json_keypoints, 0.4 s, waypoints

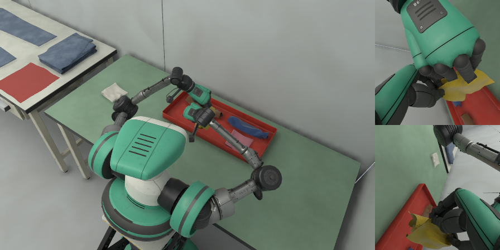R 446 45 285, 58 0 -82, 0 100 0, 0, tips 15 44 124, 25 48 125, 6 43 122, -10 43 56, -22 42 51. L 524 49 311, 47 0 -88, 1 100 0, 0, tips 20 -47 123, 24 -62 125, 6 -49 123, -10 -43 56, -22 -42 51. Base. Camera -324 -413 1274, 55 36 -76, 57 -82 3
{"right": {"points": [376.8, 44.5, 383.4, 445.9, 35.0, 285.2, 445.8, 55.0, 285.3], "thumb": [15.3, 43.6, 123.7], "index": [24.9, 48.0, 125.0], "middle": [5.8, 43.3, 122.4], "ring": [-9.7, 43.1, 55.7], "little": [-22.1, 41.9, 50.8]}, "left": {"points": [467.8, 49.3, 416.9, 524.0, 58.7, 310.8, 523.9, 38.7, 310.8], "thumb": [20.4, -47.1, 122.7], "index": [23.7, -61.8, 124.6], "middle": [6.5, -49.2, 123.0], "ring": [-9.8, -42.6, 56.3], "little": [-22.0, -41.8, 51.1]}, "base": [0.0, 0.0, 0.000]}

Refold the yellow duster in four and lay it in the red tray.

{"right": {"points": [376.9, 44.5, 383.4, 445.9, 35.1, 285.2, 445.8, 55.1, 285.3], "thumb": [20.3, 79.1, 102.5], "index": [17.0, 29.9, 115.3], "middle": [3.9, 31.2, 113.7], "ring": [-9.8, 43.3, 55.6], "little": [-21.8, 41.9, 50.7]}, "left": {"points": [467.9, 49.4, 416.9, 524.2, 78.8, 310.8, 523.9, 18.8, 310.9], "thumb": [14.4, -18.7, 124.2], "index": [23.5, -71.8, 125.0], "middle": [6.3, -74.0, 125.3], "ring": [-9.8, -40.6, 62.9], "little": [-20.8, -39.2, 58.8]}}
